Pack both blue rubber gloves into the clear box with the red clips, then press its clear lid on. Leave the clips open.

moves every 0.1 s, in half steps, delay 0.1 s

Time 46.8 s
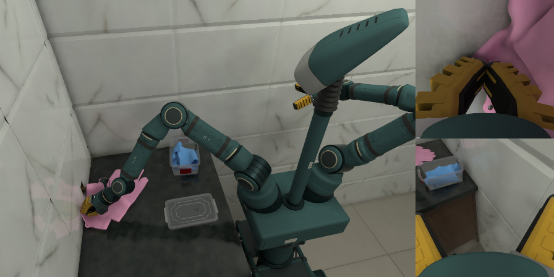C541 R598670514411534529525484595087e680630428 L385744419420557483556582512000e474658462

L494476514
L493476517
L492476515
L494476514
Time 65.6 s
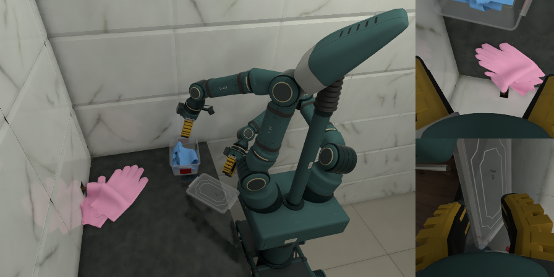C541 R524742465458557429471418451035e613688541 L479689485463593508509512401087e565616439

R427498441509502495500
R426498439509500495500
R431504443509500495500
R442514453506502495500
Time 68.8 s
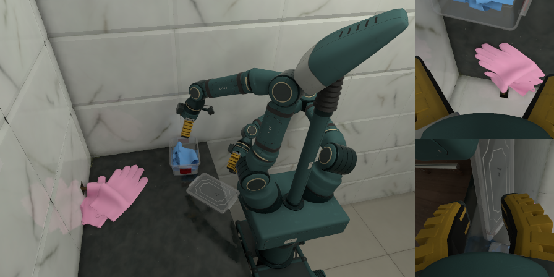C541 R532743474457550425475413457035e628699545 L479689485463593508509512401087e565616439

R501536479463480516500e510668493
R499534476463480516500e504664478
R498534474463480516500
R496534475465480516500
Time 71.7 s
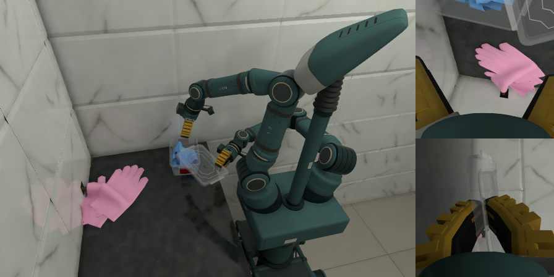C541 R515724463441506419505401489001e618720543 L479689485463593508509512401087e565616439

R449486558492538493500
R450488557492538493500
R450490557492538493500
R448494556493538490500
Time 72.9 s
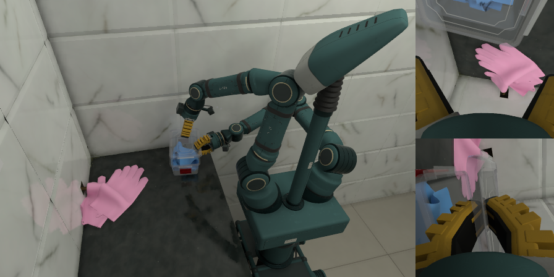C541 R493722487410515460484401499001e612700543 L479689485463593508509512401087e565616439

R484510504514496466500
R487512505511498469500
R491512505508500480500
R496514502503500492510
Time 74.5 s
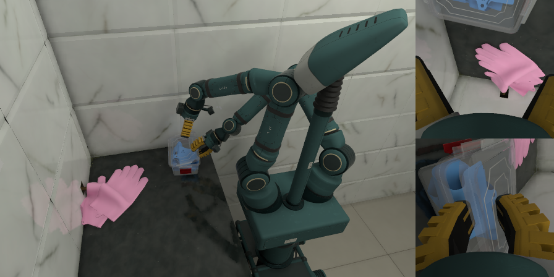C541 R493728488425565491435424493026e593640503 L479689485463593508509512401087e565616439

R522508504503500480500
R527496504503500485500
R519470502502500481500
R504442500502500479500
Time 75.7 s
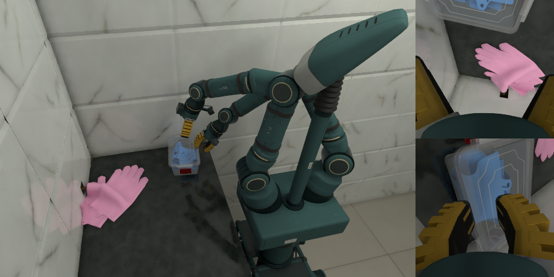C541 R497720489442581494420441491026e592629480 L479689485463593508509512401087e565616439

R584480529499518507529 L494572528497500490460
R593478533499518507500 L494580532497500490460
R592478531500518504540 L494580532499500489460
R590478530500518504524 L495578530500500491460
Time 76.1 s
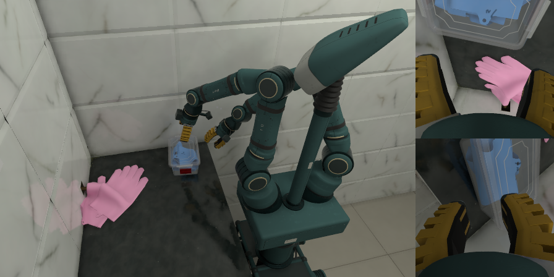C541 R515717494437578501422437501059e610622482 L478704491469595506510510401050e550615446

R573482523500516504500 L495580530500500491460
R538494512 L495578530498500492471e429512545
L489574523499500494500e439514547
L486566512500500496500e451516545
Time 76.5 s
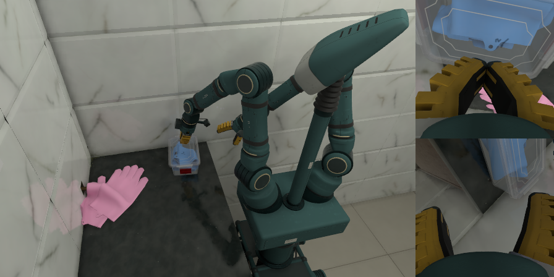C541 R527714498436576506424435507072e619620483 L477720497475597505511508401000e535617455

L491554505
L496542502
L501528502
L503512501
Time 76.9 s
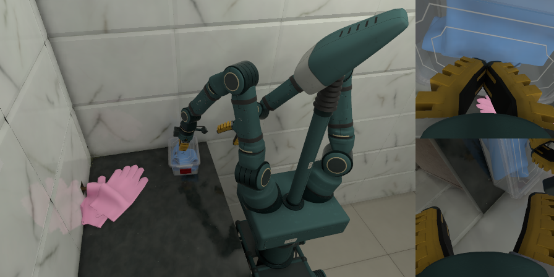C541 R527714498436577506424436507072e619620482 L475731498476597505511508401000e530620462

L506506499
L509504500
L506508499
L502514499
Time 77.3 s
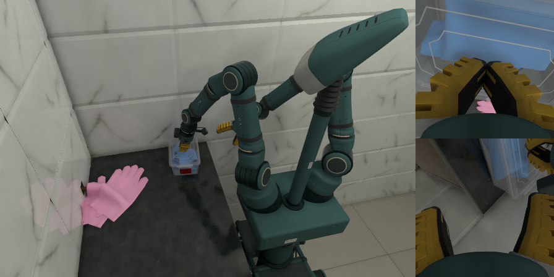C541 R526714498436577506424436507072e619620482 L476731498477597505510508401000e530620462

L499518498
L499522498
R499500503 L499522498
hold
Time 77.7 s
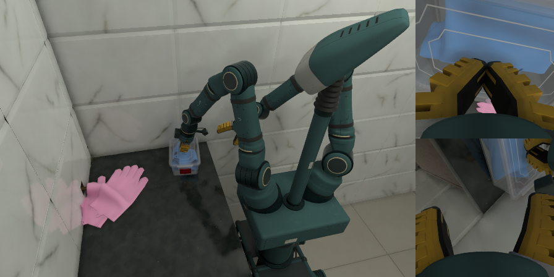C541 R527714498436577506424436507072e619620482 L476732499476597505510508401000e529620463

L499522498
hold
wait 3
R495502503
R493502504
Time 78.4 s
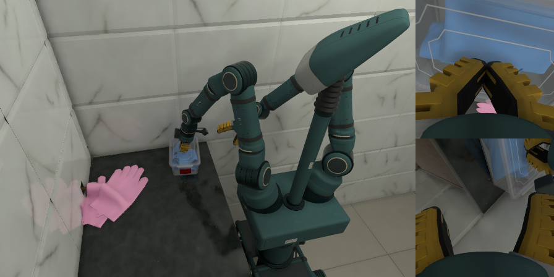C541 R527714498436577506424436507072e619620482 L476732499477597505510507401000e529620463

hold
hold
hold
L499494498
L500466496501500502510
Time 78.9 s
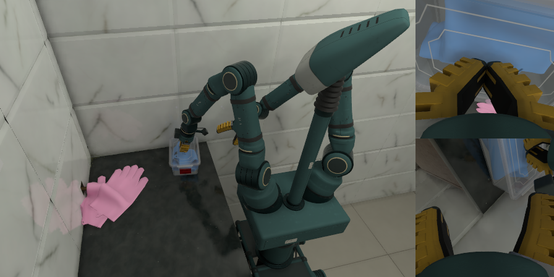C541 R526714498436577506424436507072e619620483 L476732499477597505510507401000e530620462

L502438490502500504500e539480453
L506424481501500506540e557478453
L508414476502500508500e577480458
L508410471503500510540e594486463
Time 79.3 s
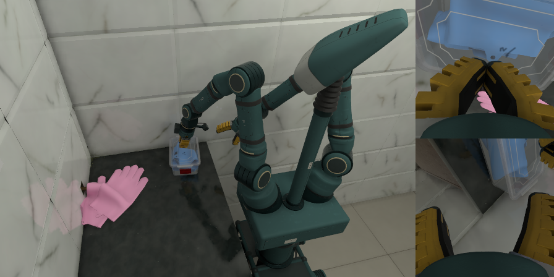C541 R526714498436577506424436507072e619620482 L477719496474596506510509401017e540616452

L508408467501500511535
L510406463501500511540
L510406466501500511524
L508406467501500511500
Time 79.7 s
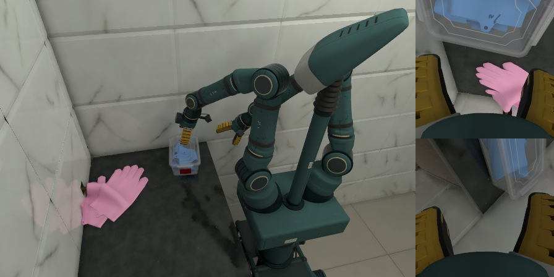C541 R526714498436577506424436507072e619620483 L478701489467594508509511401087e559615444

L506434477
L503470489
L499496498500500500500
hold
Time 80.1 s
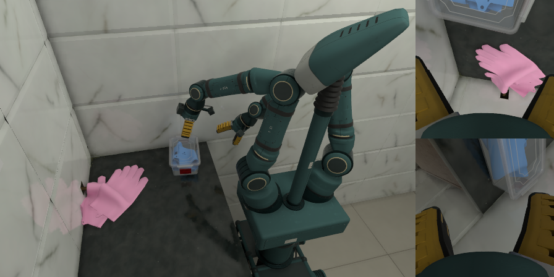C541 R526714498436577506424436507072e619620483 L479690485463593508509512401087e565616440

L500502500500500500477
L500526509498500496500
L496560522498500492460
L494580532497500490460
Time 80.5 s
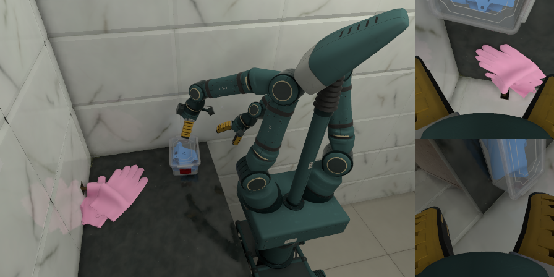C541 R526714498436577506424436507072e619620483 L479693487465593508509511401081e560615443

L496582531497500490460
L498580530500500491469
L496582531500500491467
L495578530500500491500e432510546
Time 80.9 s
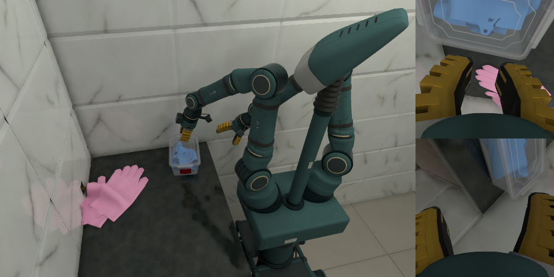C541 R526714498436577506424436507072e619620483 L478711493472596506510509401015e545615450

L493578526500500491500e435516549
L491570518499500494500e444518544
L489562510e453518540
L493548504
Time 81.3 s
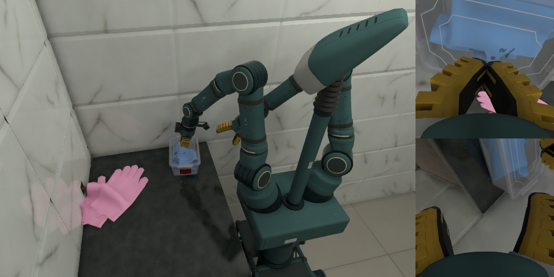C541 R526714498436577506424436507072e619620482 L476726498477597505510507401000e534619460

L498538501
L500528500
L500522500
L500526500
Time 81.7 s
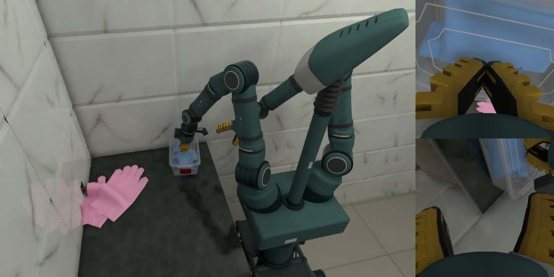C541 R526714498436577506424436507072e619620483 L476732498476597505510508401000e531620464

L500532500
L500534500
L496504502
L497502504500500500500
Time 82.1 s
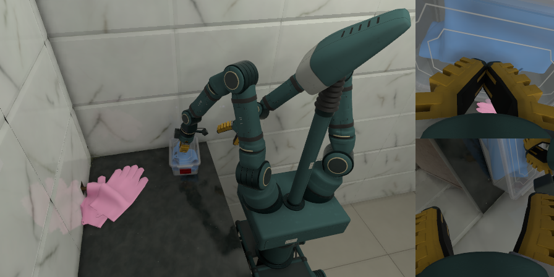C541 R526714498436577506424436507072e619620483 L476732498477597505510507401000e530620464

L496504502
hold
L499506498
hold
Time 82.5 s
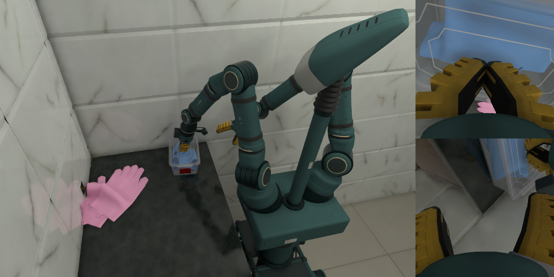C541 R526714498436577506424436507072e619620482 L475732499477597505510507401000e530620464

L499502498
hold
L500500500
L500498500
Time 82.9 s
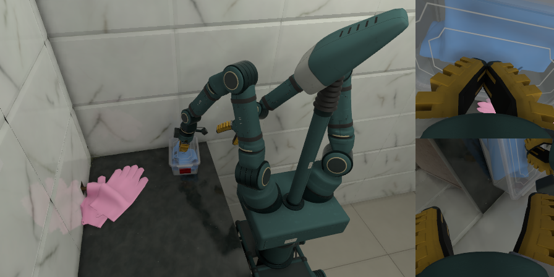C541 R526714498436577506424436507072e619620482 L475732499477597505510507401000e530620463

L500492500500500500510
L501466497501500502507
L501434493501500502531e536480457
L505418484502500504500e560478456
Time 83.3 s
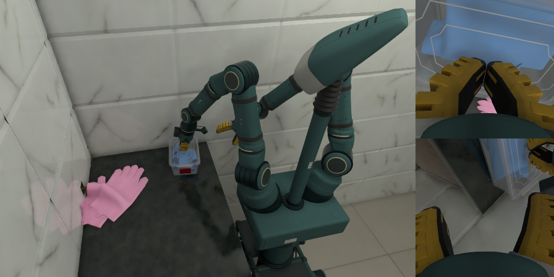C541 R526714499436577506424436507072e619620482 L475729499477597505510507401010e532619461

L508418476502500508500e581484465
L510414468501500511540e593488462
L511404461502500513529e598492454
L512398458502500513537
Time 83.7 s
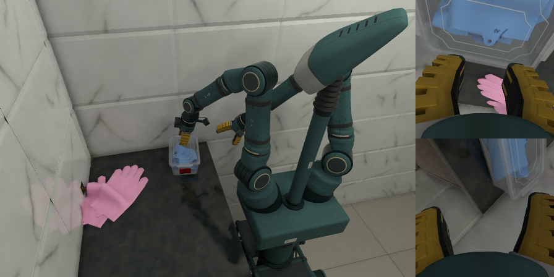C541 R526714499436577506424436507072e619620483 L477709493471595506510510401057e552615449

L512394458502500513500
L510414466501500511500
L506452481
hold
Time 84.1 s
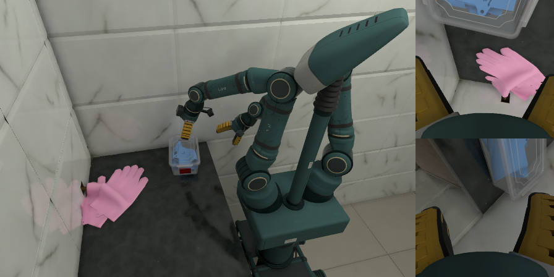C541 R526714498436577506424436507072e619620483 L479691486464593508509512401087e565616442

hold
L498500501500500500500
hold
hold
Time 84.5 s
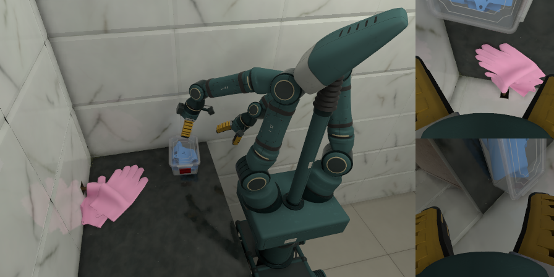C541 R526714498436577506424436507072e619620483 L479689485463593508509512401087e566616442

hold
hold
hold
hold
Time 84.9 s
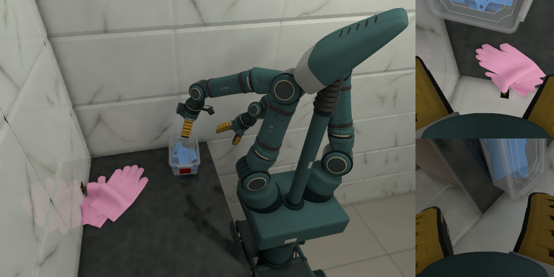C541 R526714498436577506424436507072e619620483 L479689485463593508509512401087e567616442

hold
hold
hold
hold
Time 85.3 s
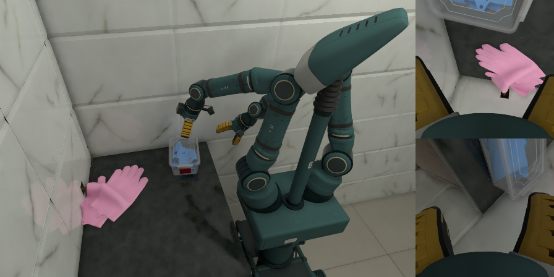C541 R526714498436577506424436507072e619620483 L479689485463593508509512401087e567616442

done
